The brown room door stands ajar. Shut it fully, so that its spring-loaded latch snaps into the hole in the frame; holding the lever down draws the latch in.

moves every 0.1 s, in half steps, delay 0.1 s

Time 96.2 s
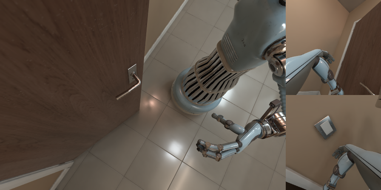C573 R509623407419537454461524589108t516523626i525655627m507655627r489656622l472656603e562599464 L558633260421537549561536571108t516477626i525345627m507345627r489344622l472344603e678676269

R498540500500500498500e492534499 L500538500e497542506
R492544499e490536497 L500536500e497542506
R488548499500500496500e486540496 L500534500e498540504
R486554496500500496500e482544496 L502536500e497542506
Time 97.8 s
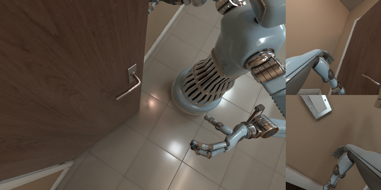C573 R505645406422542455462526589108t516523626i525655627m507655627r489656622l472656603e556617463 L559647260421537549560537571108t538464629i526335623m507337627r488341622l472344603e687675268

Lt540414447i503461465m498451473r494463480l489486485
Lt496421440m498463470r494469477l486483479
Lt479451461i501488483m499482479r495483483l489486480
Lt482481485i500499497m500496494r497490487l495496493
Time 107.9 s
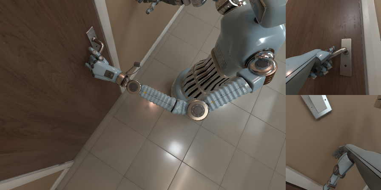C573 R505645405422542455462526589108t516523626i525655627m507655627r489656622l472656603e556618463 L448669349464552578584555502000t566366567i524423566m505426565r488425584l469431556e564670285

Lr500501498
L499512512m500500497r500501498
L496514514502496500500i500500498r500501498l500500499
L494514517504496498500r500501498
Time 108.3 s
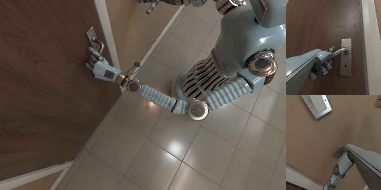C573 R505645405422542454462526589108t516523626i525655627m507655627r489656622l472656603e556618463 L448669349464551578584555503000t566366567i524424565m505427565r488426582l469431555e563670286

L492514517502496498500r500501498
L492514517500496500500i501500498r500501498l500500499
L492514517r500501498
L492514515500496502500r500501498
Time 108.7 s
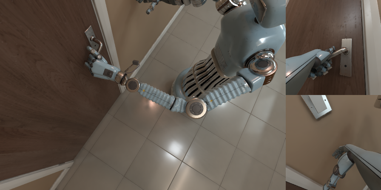C573 R505645406422542455462526589108t516523626i525655627m507655627r489656622l472656603e556618463 L446669351463551578584554505000t566366567i524424565m505427564r488427579l469431554e562670288

L492514515i500500498m500500497r500501498
L490514517500496500500r500501498
L488514519i500500498r500501498
R498502504 L500502502500502500500i500500498m500500497r500501498
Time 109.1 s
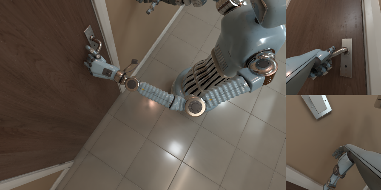C573 R506645405422542454462526589108t516523626i525655627m507655627r489656622l472656603e556618463 L444669351461550577583555506000t566366567i524425564m505428563r488428577l469431554e562671291

L502504502r500501498
Li500500498r500501498
L501510508498498500500i500500498r500501498
L501510506r500501498
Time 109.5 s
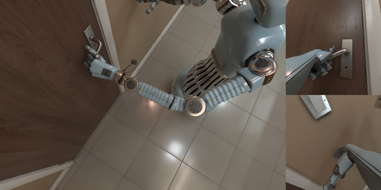C573 R505645406422542455462526589108t516523626i525655627m507655627r489656622l472656603e556618463 L444668351463550578584555505000t566367567i524426563m505429563r488429574l469431554e561669289

R500500500 Li500500498r500501498
L499506506496498504500r500500498
L494500501487498511500i500500498r500500498
L488494497476498515500r500500498
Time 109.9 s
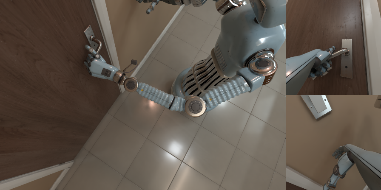C573 R505645406422542454462526589108t516523626i525655627m507655627r489656622l472656603e556618463 L444667350461553575582558502000t566367567i524426563m505429562r488430572l469431554e561668289

L486492496470498519500i500500498m500500497r500500498
L484490498467498520500i500500498r500500498
L486488498467498520500r500500498
L488486497468498518500i500500498m500500497r500500498
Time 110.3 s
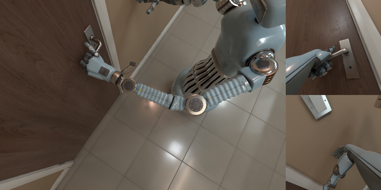C573 R506645405422542454462526589108t516523626i525655627m507655627r489656622l472656603e556618463 L441663346452562562572568487000t566367567i524427562m505430561r487430569l469431554e560664290

L488486499470498519500r500500498
L488488501472498517500i500500498r500500498
L490488503476498513500i500500498m500500497r500500498
L492492503479498510500i500500498r500500498
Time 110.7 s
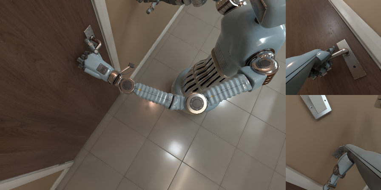C573 R506645406422542455462526589108t516523626i525655627m507655627r489656622l472656603e556618463 L440659344444566549563573474000t566367567i524428561m505431560r487430567l469431554e558660291

L491496505483498508500i500500498r500500498
L491494505489498507500i500500498m501500497r500500498
R498500500 L494494503494498503500i500499498r500500498
L495496506494498501500i500499498
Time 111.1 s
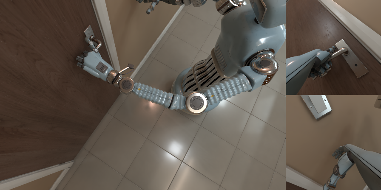C573 R505645406422542455462526589108t516523626i525655627m507655627r489656622l472656603e556618463 L439658344440567544559574468000t566366567i524430559m506432558r488431565l469431554e558660291

L495496506i501499498m500499497r500500498
hold
R500502502 Li500499498m500499497r500500498
Li500499498m500499497r500500498
L502500500498500500500
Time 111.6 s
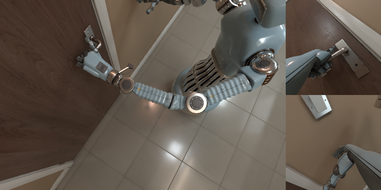C573 R505645406422542455462526589108t516523626i525655627m507655627r489656622l472656603e556618463 L439658344439567543559574468000t566366567i524431558m506433555r488432563l469431554e558660291

L504498500i500499498m500499497r500500498
L506498499494498497500
L510498497r500500498
L513498495
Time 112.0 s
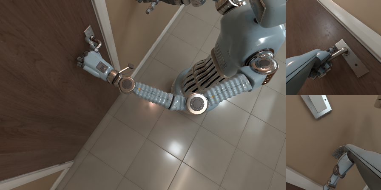C573 R505645406422543455462526589108t516523626i525655627m507655627r489656622l472656603e556618463 L439658343440568542560573467000t566366567i524431557m506434554r488432561l469431554e559659289

L510498497r500500498
L510496497
L508496497
L508496497r500500498
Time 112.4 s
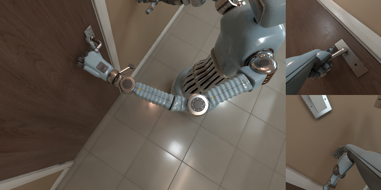C573 R505645406422543454462526589108t516523626i525655627m507655627r489656622l472656603e556618463 L440658343441569542560572466000t566366567i524431557m506434555r488432560l469431554e559657288

Li500500501m500501502r500500502l500501502
L504498500i499496525m500497528r500496523l501497519
L502498502i499469550m499470556r500465550l500481537
L500498504i500448550m499442558r499447548l497465537
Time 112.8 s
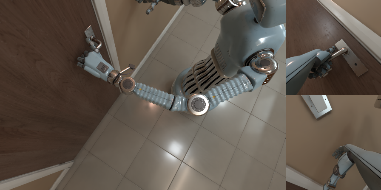C573 R505645405422542454462526589108t516523626i525655627m507655627r489656622l472656603e556618463 L440658342440569542560573467000t566366567i523427585m506431585r488427587l470429575e559658288

R500500504 L499500506m499446535l497470521
R500500504 L504498504i501474507m500464511l498483506
R497502506 L498494514500502500500i501488500m500472505r499491501l499492501
R499502512 L500498516m500474503l499495501
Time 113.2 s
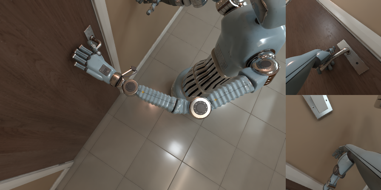C573 R505645404422542454462526589108t516523626i525655627m507655627r489656622l472656603e555618462 L442658340439567541560574468000t566366567i524379613m505391618r487380614l467397597e561660286

L506496515i500497500m500472503
R499502506 L509492513m500473502
R498502504 L509496509m501471500
L509496507m501473498
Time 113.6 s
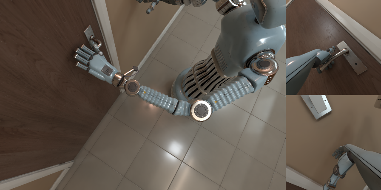C573 R505645406422542455462526589108t516523626i525655627m507655627r489656622l472656603e556618464 L444658340438567542559574469000t566366567i524376613m505371621r486379615l466394597e563662283

L507486505m501478497
L504468504m501487497
L508448501m501491497
L521432494m501494498
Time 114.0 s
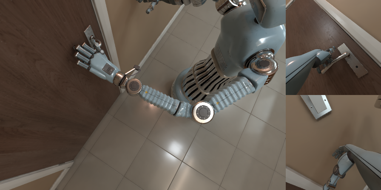C573 R505645406422542455463526589108t516523626i525655627m507655627r489656622l472656603e556618464 L446652340439567542559574468000t566366567i524376613m506355618r486379615l466394597e563657280

L544434485m500499500
R502500498 L570450472498502498500m499511502
R503500494 L587468462m499514502
L593478462m499515502
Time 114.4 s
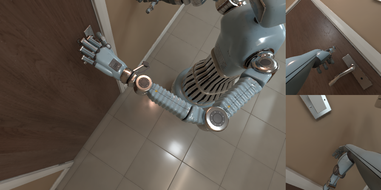C573 R505645406422542454462526589108t516523626i525655627m507655627r489656622l472656603e556618464 L460641336440568542560573467000t566366567i524376613m505361619r486379615l466394597e573646266

R500498498 L590486468
L581488475m500505501
L565490481
R502500504 L548492489500502500500
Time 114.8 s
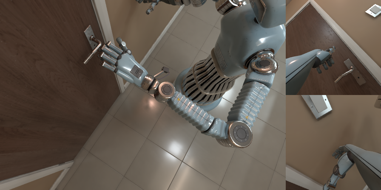C573 R505645405422542454462526589108t516523626i525655627m507655627r489656622l472656603e556618463 L477638329440568542560573467000t566366567i524376613m505370620r486379615l466394597e588643255

L529496493
L512498497
hold
hold
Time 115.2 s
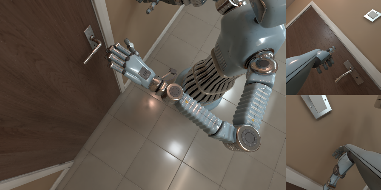C573 R505645406422542455462526589108t516523626i525655627m507655627r489656622l472656603e556618463 L481638328440568542560573467000t566366567i524376613m505370620r486379615l466394597e591642253

hold
hold
hold
hold
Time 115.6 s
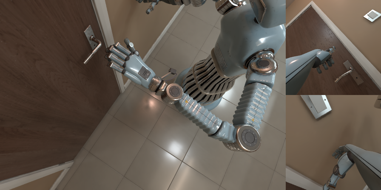C573 R505645406422542455462526589108t516523626i525655627m507655627r489656622l472656603e556618463 L481638328440568542560573467000t566366567i524376613m505370620r486379615l466394597e591642253

hold
hold
hold
hold
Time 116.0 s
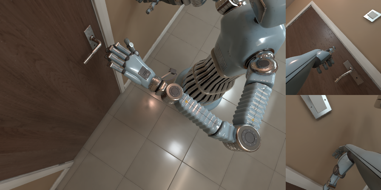C573 R505645406422542455462526589108t516523626i525655627m507655627r489656622l472656603e556618463 L481638328440568542560573467000t566366567i524376613m505370620r486379615l466394597e591642253

done
